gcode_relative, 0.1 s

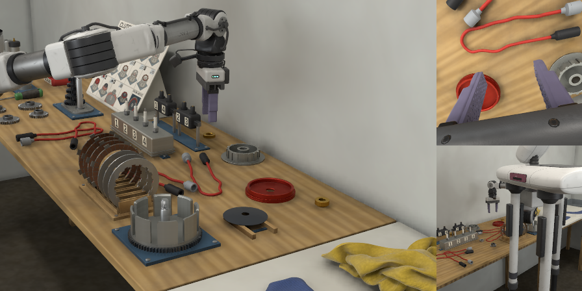R 781 -29 178, -1 1 -100, 0 100 1, 58. Base. Camera 418 -1586 648, 23 92 -33, 97 -24 1

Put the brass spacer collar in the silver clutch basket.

G91 G1 X13.3 Y23.2 Z-11.3
